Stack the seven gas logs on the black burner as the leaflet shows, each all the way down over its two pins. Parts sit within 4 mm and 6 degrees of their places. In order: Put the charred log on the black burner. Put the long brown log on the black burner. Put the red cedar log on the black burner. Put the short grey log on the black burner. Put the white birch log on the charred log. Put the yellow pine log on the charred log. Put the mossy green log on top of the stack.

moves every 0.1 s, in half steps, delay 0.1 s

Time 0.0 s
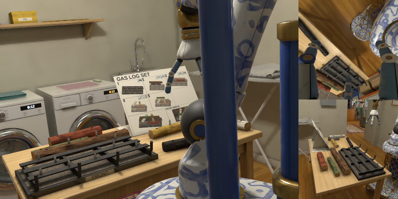C512 R528545498499600500436499423142t500418647i571541647m429541647e558476423

hold
B503498500
B511493500
B521486500
B530479500
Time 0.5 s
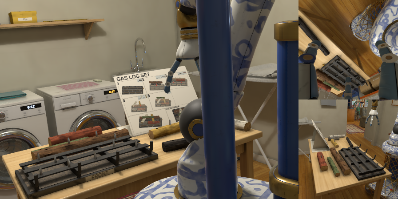C512 R527545501499600500436500423142t500418647i571541647m429541647e558476425

B537474501
B542471501
B544470500
B544471500
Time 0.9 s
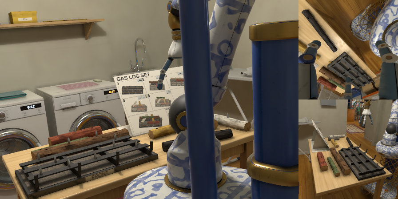C512 R521545524499600500436499423142t500418647i571541647m429541647e551476449

B540473501
B534477501
B525483500
B515490500
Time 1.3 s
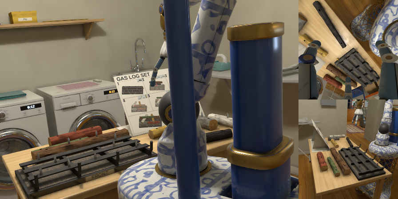C512 R516545540499600500436499423142t500418647i571541647m429541647e547476463

hold
hold
hold
hold
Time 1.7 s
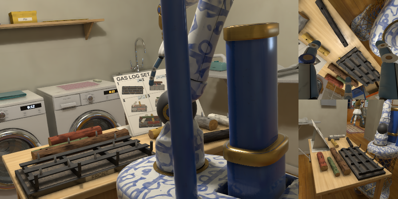C512 R515545542499600500436499423142t500418647i571541647m429541647e546476467

hold
hold
R507512507500514500500t500504500i496498500m504498500
R513524513500530500500t500510500i492495500m508495500
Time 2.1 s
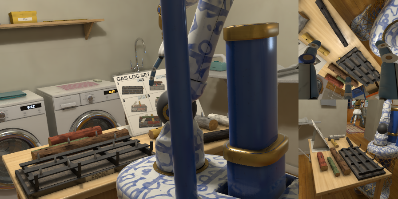C512 R515546543499600500436499424142t500418647i571541647m429541647e546476467

R515528514500536500500t500512500i490494500m510494500
R515524514500536500500t500510500i491495500m509495500
R515524514500538500500t500507500i491495500m509495500
R513524513501538498500t500505500i491495500m509495500
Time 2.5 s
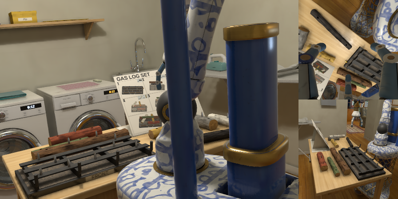C512 R519551546499600499417499444121t500432647i559534647m441534647e540474469

R512522510501536498500t500505500i491495500m509495500
R512520510500536500500t500506500i491495500m509495500
R511520512502536501500t500507500i491495500m509495500
R511520512503536499500t500508500i491494500m509494500
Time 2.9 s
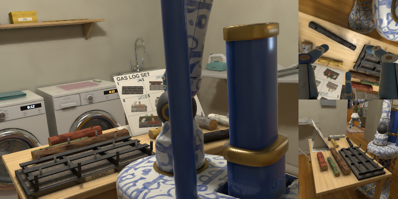C512 R521556548499600499405499469099t500439647i548528647m452528647e533472471

R511518512501536498500t500508500i490494500m510494500
R511520512500536500500t500508500i496498500m504498500
R510520511500536500500t500508500i496498500m504498500
R511518509500536500500t500508500i497498500m503498500
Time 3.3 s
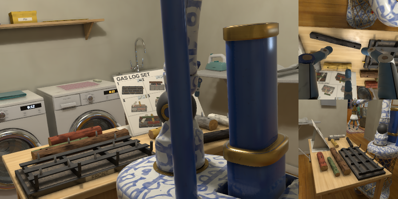C512 R524561551499600500400499496079t500449647i540523647m460523647e526470474

R512518510500536500500t500504500
R511520512501536498500t500505500
R510520511501536498500t500503499i496498499m504498499
R511518509500536500500t500510498i488493497m512493497
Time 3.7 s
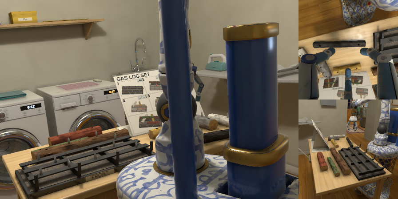C512 R526565553500600500403500523070t500455647i537521647m463521647e517469479

R512518510500536500500t500502499i497499499m503499499
R511520512500536500500i503502500m497502500
R511520512500536500500t500497501
R511520512503536499500
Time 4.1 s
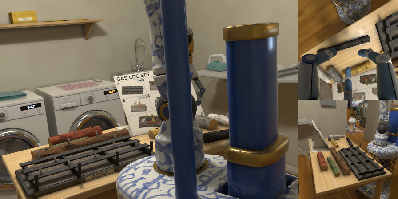C512 R528570556499600499413500549063t500459646i533519646m467519646e506471486

R511520512503536499500e465512532
R511520509500536500500
R510522511500536500500
R511524512500536500500
